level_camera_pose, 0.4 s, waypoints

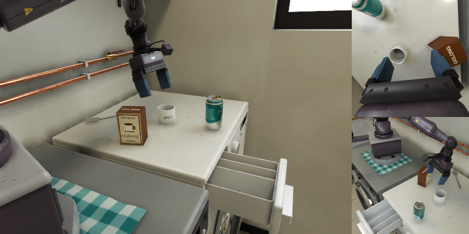R -66 204 687, 27 95 -18, -56 0 -83, 88. Camera 338, -1 40 92, 100 3 0
R483551422527595482444500417088

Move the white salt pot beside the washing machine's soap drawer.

R491568432494600504438499422088
